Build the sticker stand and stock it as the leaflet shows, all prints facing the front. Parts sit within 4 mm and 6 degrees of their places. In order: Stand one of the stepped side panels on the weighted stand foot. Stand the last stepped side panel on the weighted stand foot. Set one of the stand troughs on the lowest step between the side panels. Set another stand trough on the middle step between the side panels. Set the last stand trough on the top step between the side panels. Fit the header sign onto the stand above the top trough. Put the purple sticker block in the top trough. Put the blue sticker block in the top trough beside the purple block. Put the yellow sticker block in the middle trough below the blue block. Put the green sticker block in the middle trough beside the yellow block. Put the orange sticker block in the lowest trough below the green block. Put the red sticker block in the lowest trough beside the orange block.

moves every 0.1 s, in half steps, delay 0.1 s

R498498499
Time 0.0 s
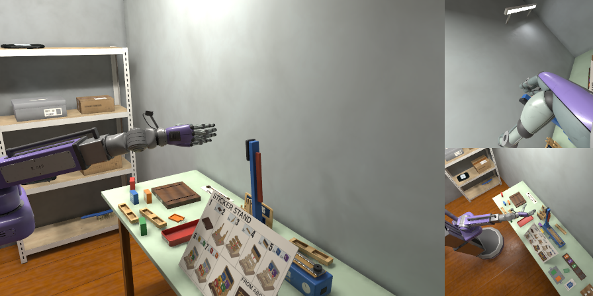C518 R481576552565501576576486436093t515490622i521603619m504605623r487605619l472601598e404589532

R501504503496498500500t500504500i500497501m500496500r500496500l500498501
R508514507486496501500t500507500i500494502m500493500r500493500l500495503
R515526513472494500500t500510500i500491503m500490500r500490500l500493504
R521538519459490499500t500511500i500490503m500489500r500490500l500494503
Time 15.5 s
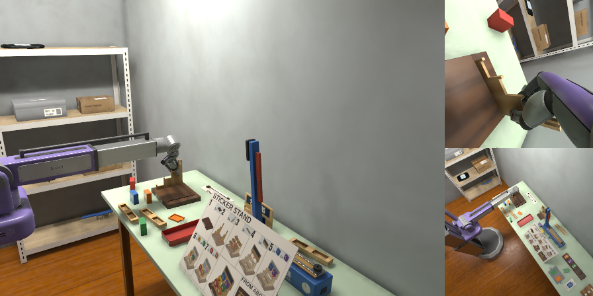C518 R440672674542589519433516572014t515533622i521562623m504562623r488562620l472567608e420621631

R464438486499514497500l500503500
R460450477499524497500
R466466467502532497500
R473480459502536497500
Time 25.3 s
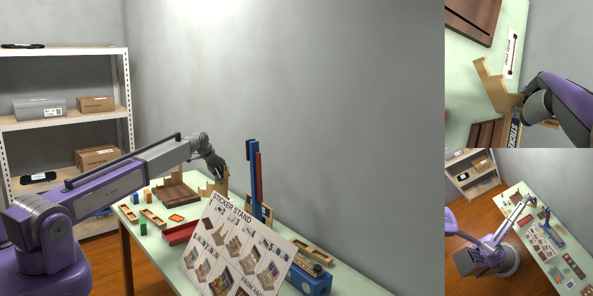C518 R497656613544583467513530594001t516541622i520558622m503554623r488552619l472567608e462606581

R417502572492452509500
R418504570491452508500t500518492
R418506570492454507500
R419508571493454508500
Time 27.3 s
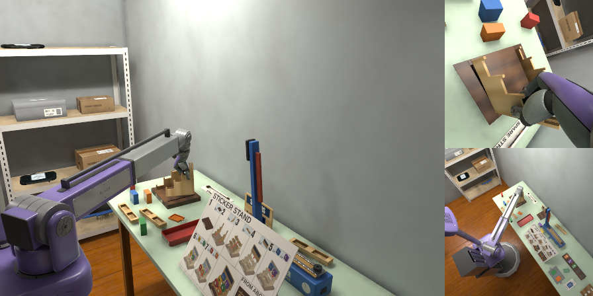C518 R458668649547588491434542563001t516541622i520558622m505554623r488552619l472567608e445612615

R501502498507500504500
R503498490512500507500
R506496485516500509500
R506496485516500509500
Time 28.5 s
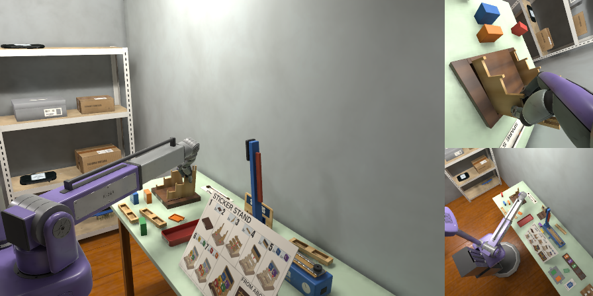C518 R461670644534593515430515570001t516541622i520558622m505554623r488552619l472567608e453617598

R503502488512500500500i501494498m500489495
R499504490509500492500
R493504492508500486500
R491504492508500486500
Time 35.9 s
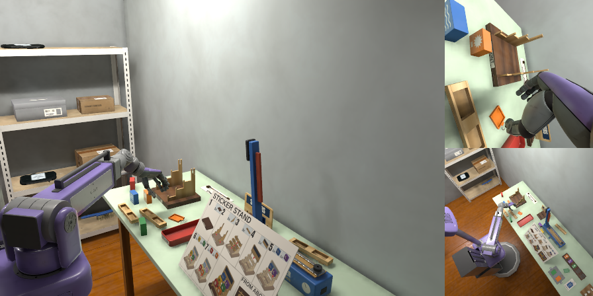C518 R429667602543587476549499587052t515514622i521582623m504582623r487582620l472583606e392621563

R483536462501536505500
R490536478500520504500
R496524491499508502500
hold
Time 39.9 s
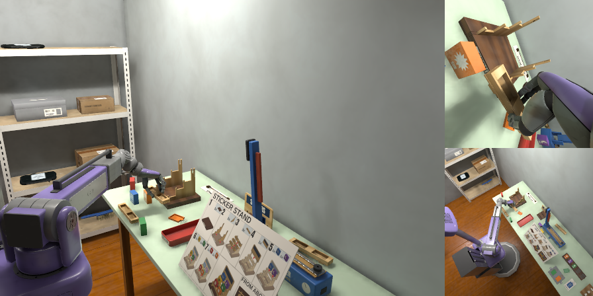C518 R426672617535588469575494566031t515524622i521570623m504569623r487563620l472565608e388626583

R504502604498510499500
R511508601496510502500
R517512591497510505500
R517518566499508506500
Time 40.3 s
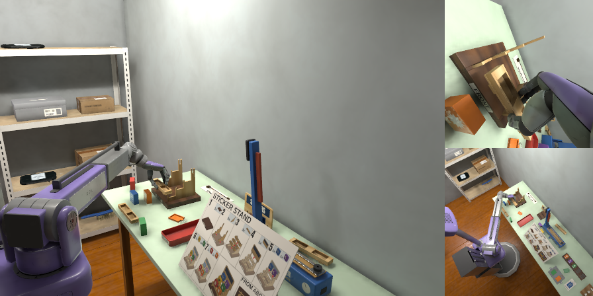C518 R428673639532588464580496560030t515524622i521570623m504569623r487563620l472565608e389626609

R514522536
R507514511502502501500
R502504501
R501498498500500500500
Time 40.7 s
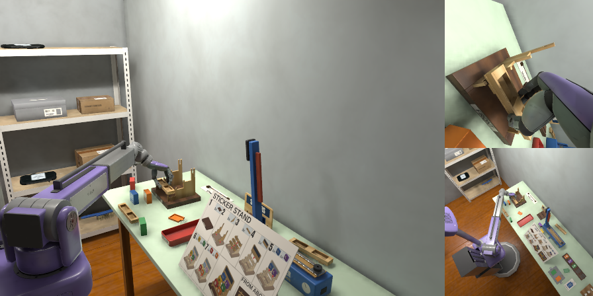C518 R430677646528588462582498557030t515524622i521570623m504569623r487563620l472565608e392629621

hold
Rt501522493
R499496497
hold
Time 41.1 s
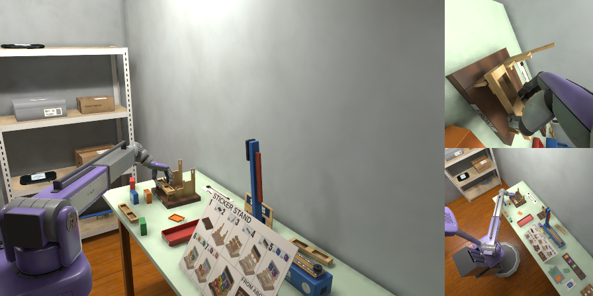C518 R430677646528588462582498558031t515524622i521570623m504569623r487563620l472565608e393629621

R499496497
R499496497
R499496497
R499496497
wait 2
R503498499
R506502501502500501500
R508504502
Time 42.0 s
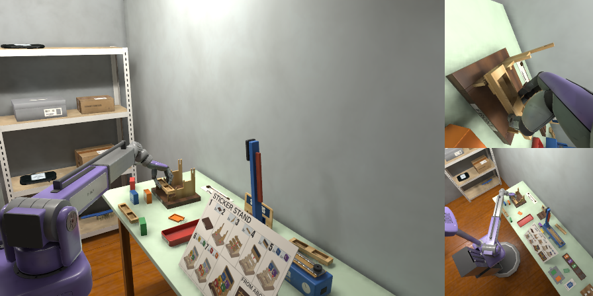C518 R430676646529588462582498558031t515524622i521570623m504569623r487563620l472565608e392629621

R508502502501498503500
R509502505
R505504503502500501500
R503508499
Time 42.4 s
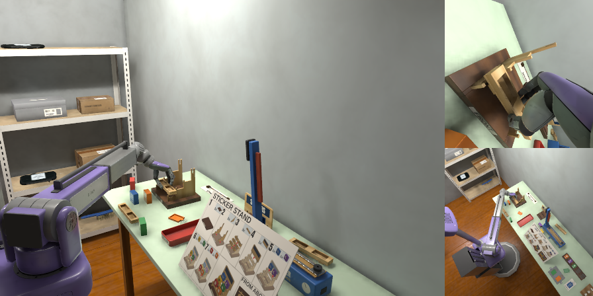C518 R432678647528589463581499558031t515524622i521570623m504569623r487563620l472565608e395630622

R501510498
R501510498
R499508497
R498508496
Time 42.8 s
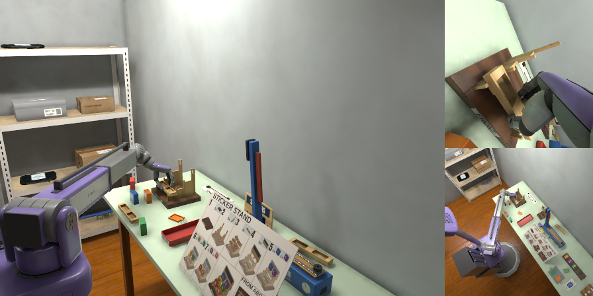C518 R432680648527589463581499558031t515523622i521569623m504568623r487563620l472565608e395632622

R498510496
hold
R498502499
hold
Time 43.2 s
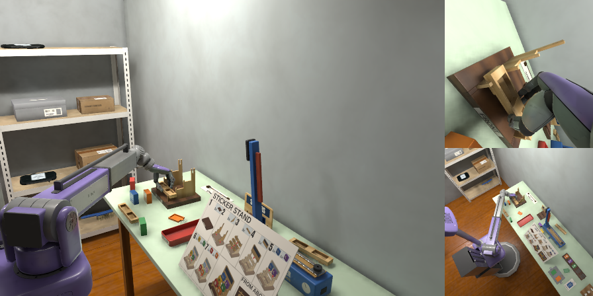C518 R432682647527589463581499558030t515523622i521569623m504568623r487563620l472565608e394633622

R499500497
Ri500487497
Rt500511498i500494499m500496499
Rt500499500i499500500m500501500
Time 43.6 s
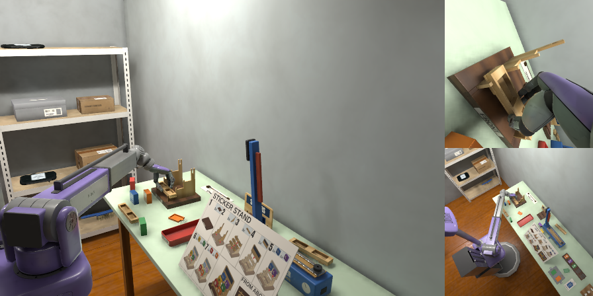C518 R431682647527589463581499558031t514523622i521570623m503569623r487563620l472565608e394633622

R499498497i500501500r500501500l500501500
Rt500499500
Ri501500500m500501500r500502500l500502500
Rt500499500i500501500m500501500r500503500l500502500
Rt500495500i500505500m500506500r500506500l500506500
Rt501493500i500509500m500508500r500509500l501510500
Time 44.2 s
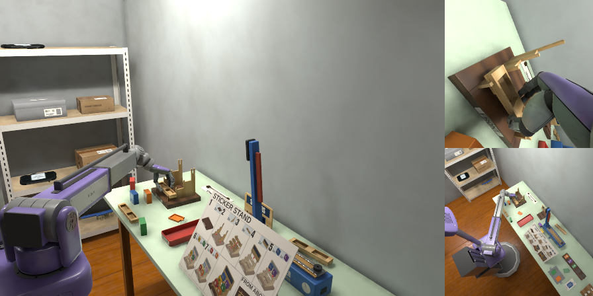C518 R431682647527589463581499558036t514521622i521572623m503571623r487566620l472567608e394633622

R501498498t501495500i500507500r500510500l501510499
Rt501498500i500503500r500510500l500508499
R501494498l500505499
R499480497m501500500
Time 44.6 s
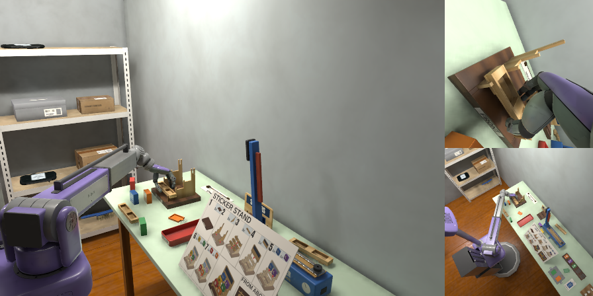C518 R431682647527589463581499558049t515516622i521579623m503579623r487578620l473579607e394633622

R498466496t500498500i500502500m501502500r500503500l500504499
R493456489501498498500m500503500
R484456477500496496500
R464468454502496492500
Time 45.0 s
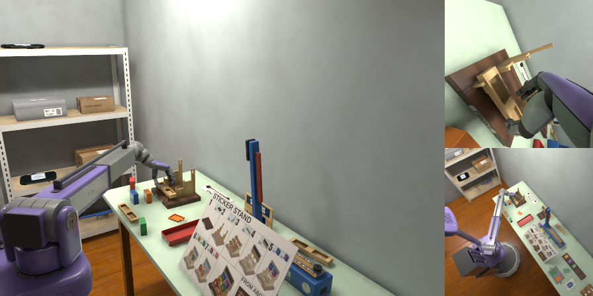C518 R430675646528589464581498559052t515514622i521581623m504581623r487581620l473583606e394628621

R449482433502494489500
R439488421501494491500
R436492419500494493500
R435496421
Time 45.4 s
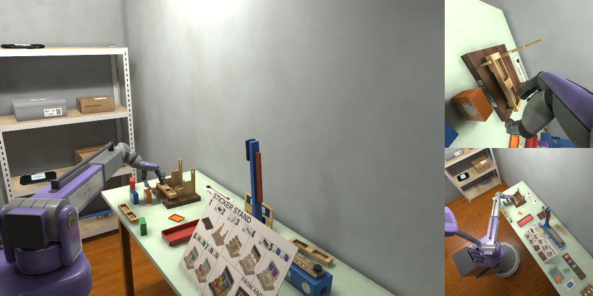C518 R420671632536587466578492562053t515514622i521581623m504582623r487581620l473583606e383626606

R435498421
R434500422498500503500
R433502424496502507500
R437504429496504511500
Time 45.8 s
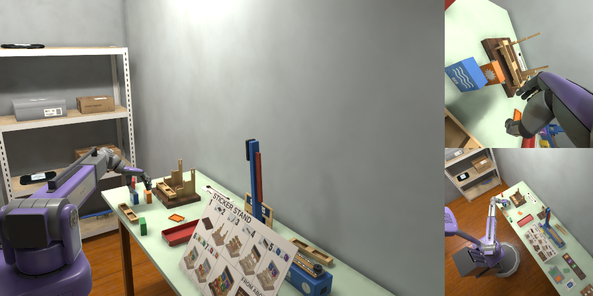C518 R406671616536587466577492563053t515514622i521581623m504582623r487581620l473583606e371626589

R445506436496504511500
R461514456497502510500
R479518476496502507500
R492512491
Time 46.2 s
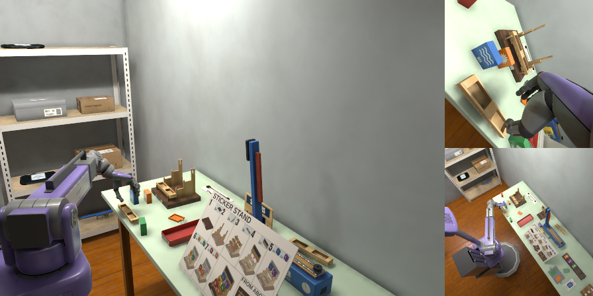C518 R395674604530588464578499562053t515514622i521581623m504582623r487581620l473583606e364626578

R498504496499502502500
hold
hold
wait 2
R503498499
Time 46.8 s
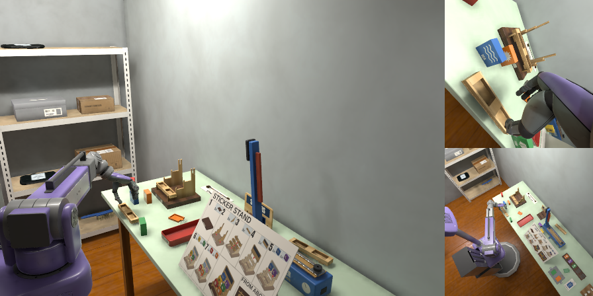C518 R394675604529588463579500561053t515514622i521581623m504582623r487581620l473583606e363627577

hold
hold
R500502500
R500512500
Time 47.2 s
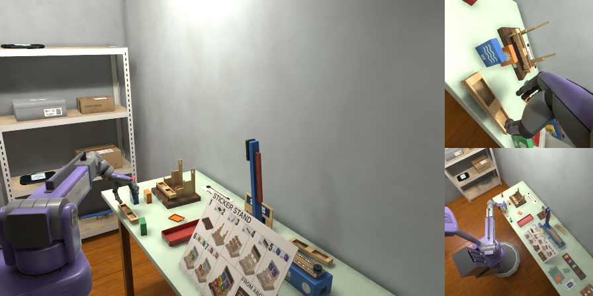C518 R395675604529588463579500561053t515514622i521581623m504582623r487581620l473583606e363627577

R501526498500498500500
R501540498
R499550497t500502500m500498500r500498500l500498500
R498548499502500501500t500505500i500496500m500495500r500495500l500495501
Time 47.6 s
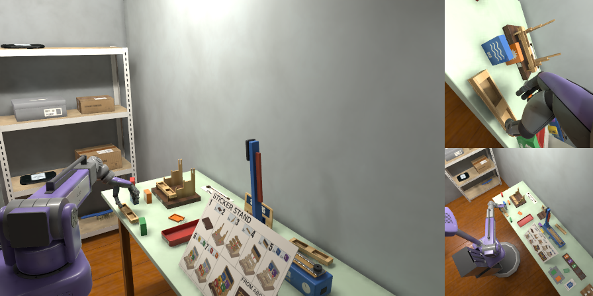C518 R395682604529588463579500562053t515514622i521581623m504582623r487581620l473583606e363631578

R501538498m500494500l500497501
R501528498m500494500r500495500l500500501
R501522498i500496500m500494500r500494499l500498500
Ri500495500m500494500r500494499l500496501
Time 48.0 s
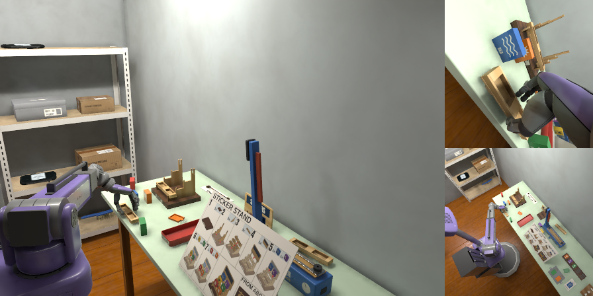C518 R394690604529588463579500562042t515519622i521577623m504574623r487575620l472580607e363640578

R501502498t500502500i500494500m500494500r500494500
Rt500504500i500494500m500494500r500495500l500497501
Rt500505500i500494500m500494500r500496500l500496500
Rt499500500i500493500m500499500r500495500l500495500
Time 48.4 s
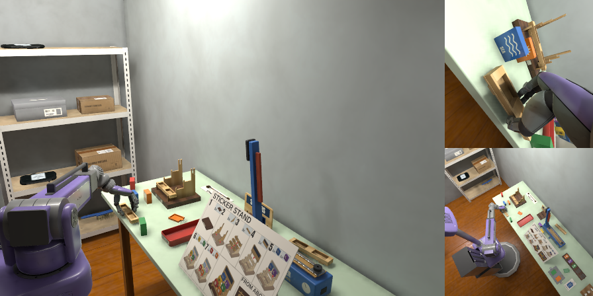C518 R394691604529588463579500562034t515520622i521570623m504568623r487569619l472575608e363640578

Rt500501500i500496500m500498499r500495500l500495500
Rt501511498i500495499m501496499r500495500l500493500
Rt502522494i500491498m501493498l500492500
Rt503528491i500488497m500492497
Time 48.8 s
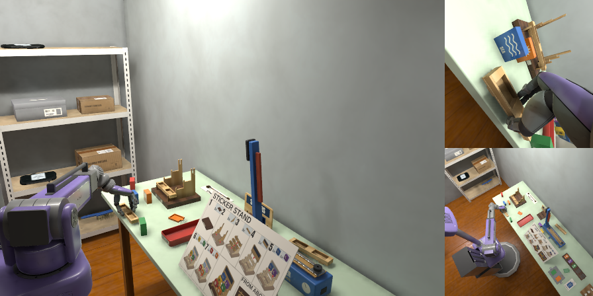C518 R394691604529588463579500562032t515521622i521568623m504567623r487562619l472566608e363640578

Ri500487497
R501496498i500485497m500490497r500498500l500498500
R503480499t502525492i499484496
R505458503501498498500
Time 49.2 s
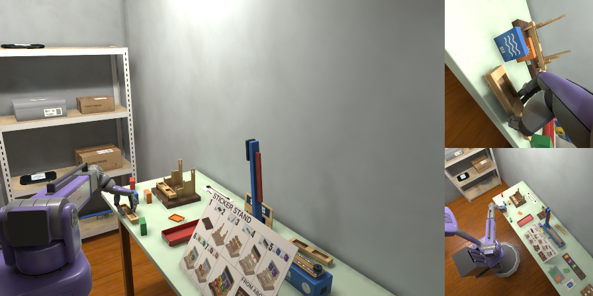C518 R395690604529588463579500562030t516522622i521568623m504568624r487561619l472563608e363639577

R514432515505494496500
R527418529508492493500
R544422548509492492500
R559440562506494490500
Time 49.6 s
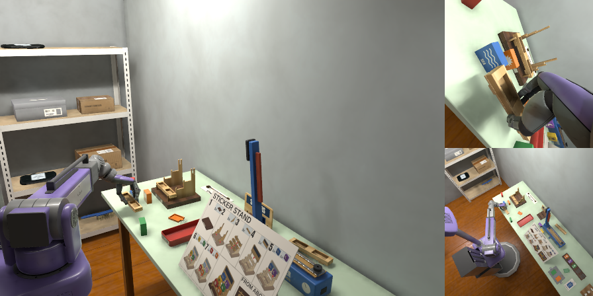C518 R399676609533589468576495565030t516522622i520568623m504567624r487560619l472562608e365630578

R573456574503498490500
R577470579501502494500
R578480580499504497500
R578484580498504499500
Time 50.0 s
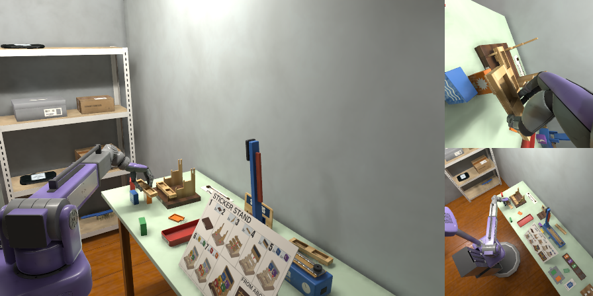C518 R414668625538587469575490565030t516522622i520568623m504567624r487560619l472562608e374624592

R580486581497506501500
R579490583497508505500
R577494582497510510500
R574500575496510511500
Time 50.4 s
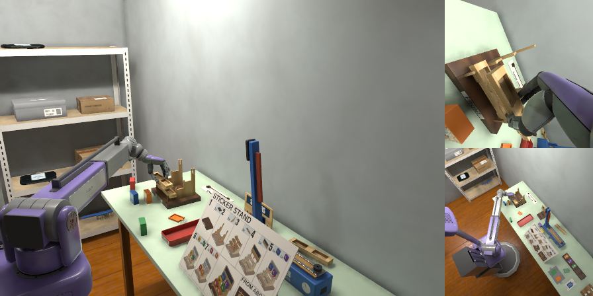C518 R430666642533587465579495561030t516522622i520568623m504567624r487560619l472562608e389621612

R553510552498506508500
R530516529500504504500
R513512510501502503500
R503504502
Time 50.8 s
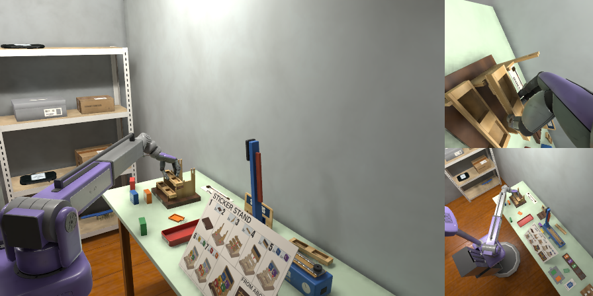C518 R440668653527588461582500557030t516522622i520568623m504567624r487560619l472562608e401621627

hold
hold
hold
Rt501525492i500485497m501489496
R499496497
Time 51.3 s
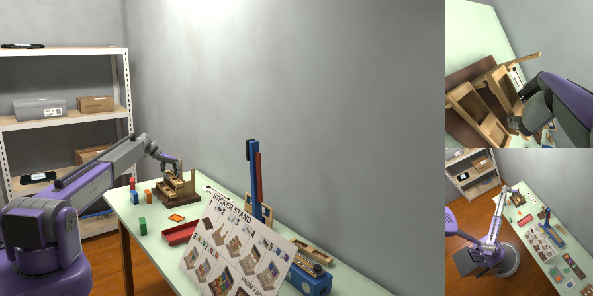C518 R440669653527588462582500558030t516522622i520568623m504567624r487560619l472562608e402622628

R498496496
hold
hold
hold
R503498499
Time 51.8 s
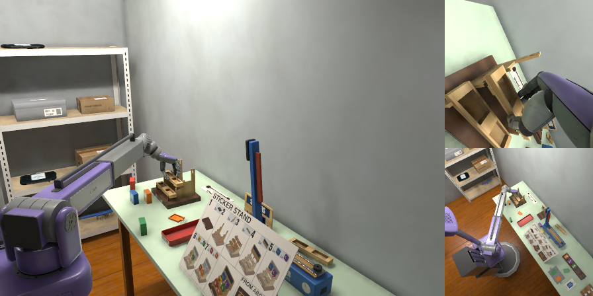C518 R439669653527588462582500558030t515522622i521568623m504567624r487560619l472562608e402621628

R506500501
R508502502
R508504502
R508504502
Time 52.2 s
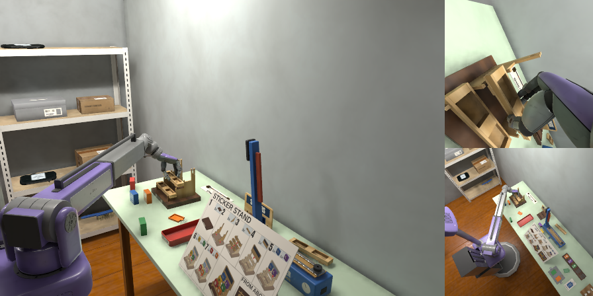C518 R441669653527588462582500558030t515522622i521568623m504567624r487560619l472562608e403622628

R504506500501500498500
R503508499
R501510498
R499510497
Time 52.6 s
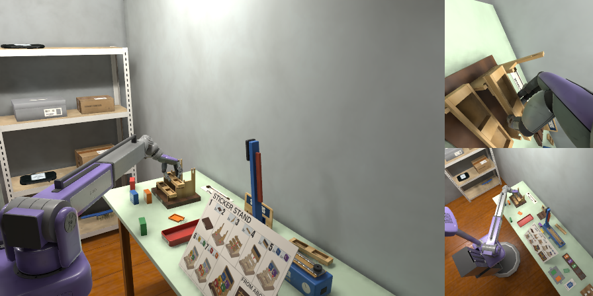C518 R441671654527588462582500558030t515522622i521567623m504567623r487560619l472562608e403624629

R499508497
R499508497
R498506496
R499504497
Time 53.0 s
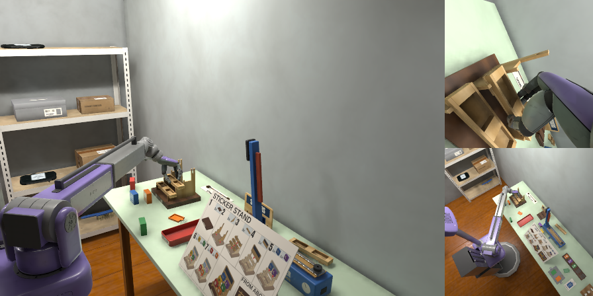C518 R441674653527588462582500558030t515522622i521568623m504567623r487560619l472562608e403626629

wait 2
R499500497t502520495i500489498m500492497
R499498497t501507499i500496499m500497499
Rt500499500i500501500m500501500
Rr500501500l500501500
Rt500499500i500501500m500501500r500502500l500502500
hold
Rt500497500i500503500m500503500r500504500l500504500
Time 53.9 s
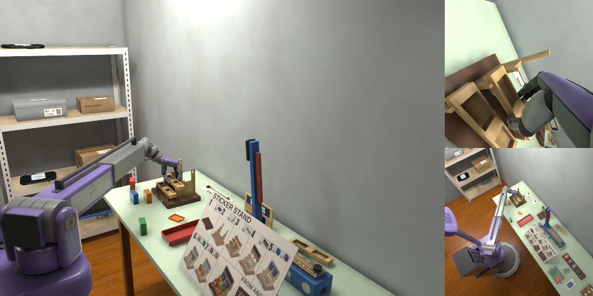C518 R441674653527588462582500558035t515520622i521570623m504569624r487561619l472564608e403626629

Rt500495499i500507499m500508499r500509500l500509500
Rt500493499i500509499m500510499r500511500l500512500
Rt500497500i500507500r500514500l501510499
R499492497t500500501l500509499
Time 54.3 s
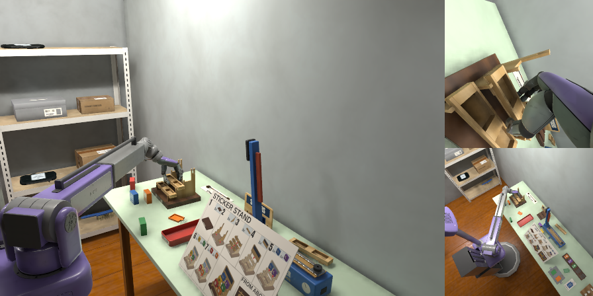C518 R441674653527588462582500558048t515514621i521577623m504577623r487571619l472574608e403626629

R499476497t500502500i500501500m500501500
R499454497t500502500
R498426492500496496500
R497404485501492491500
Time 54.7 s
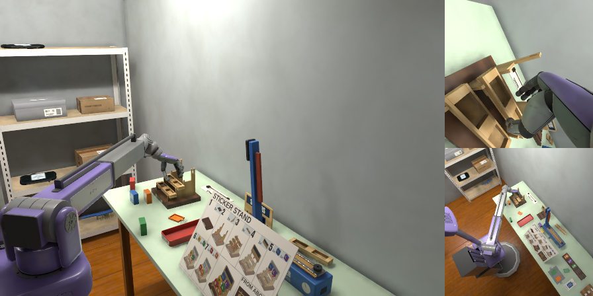C518 R441667653528588462581499558049t515516622i521579623m504579623r487579619l472581607e403622628

R492392477502488489500
R491390472501484487500
R489390468500484488500
R490388466501486491500
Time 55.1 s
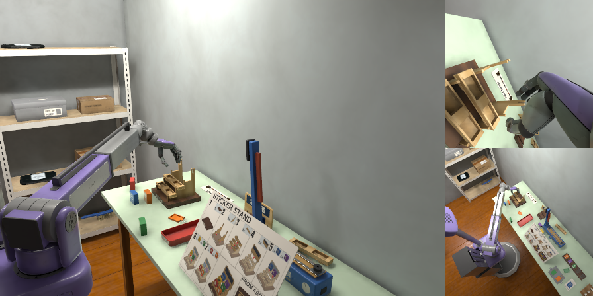C518 R440645649538586466575492566048t515516622i521579623m504579623r487579619l472581607e399606621

R491390467500486496500
R490390469499486497500
R490390469498488499500
R490388469499490502500
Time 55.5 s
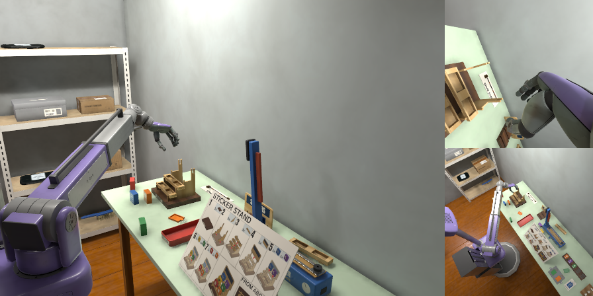C518 R438622643544585470567490573048t515516622i521579623m504579623r487579619l472581607e396587611

R489388471499490506500
R489388471498490508500
R489388471497492510500
R491390472498494511500
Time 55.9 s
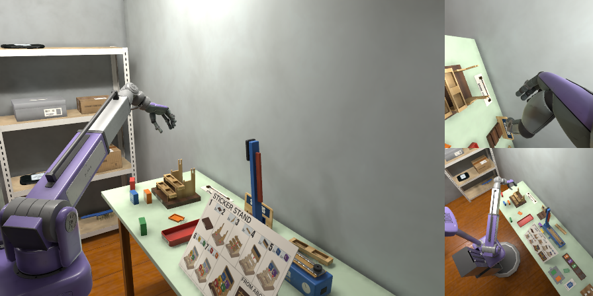C518 R435598637543586473562494578048t515516622i521579623m504579623r487579619l472581607e396566604

R490390473497494512500
R491400476496496514500
R492420482497496512500
R496448486498498511500
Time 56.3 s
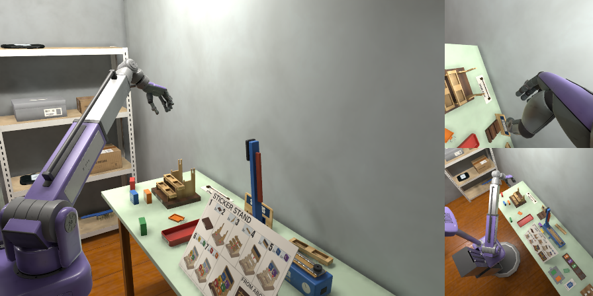C518 R433577632535589473559501581048t515516622i521579623m504579623r487579619l472581607e398543599

R498474492
hold
hold
hold
hold
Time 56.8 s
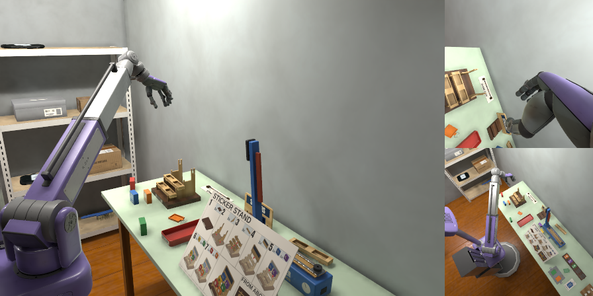C518 R432572631532590472559504581048t515516622i521579623m504579623r487579619l472581607e399536598

hold
R502498497
hold
R502498497
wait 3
Rt500497500i499504500m500495499r500499500
Rt500489501i498512499m500484494r500489498l501494501
Rt500481501i496520497m501468481r501471486l504474497
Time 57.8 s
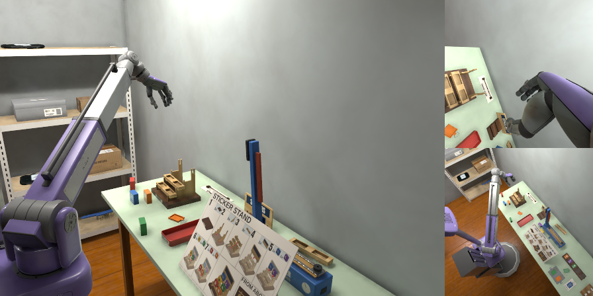C518 R432572631532590472559504581049t515515622i520581623m504577622r487578619l472581607e399536598

Rt501479500i496520496m502467472r503460471l508459482
Rt500484499m502476476r504465463l508462468
Rm501489486l506477468
Rm500494492l503491479
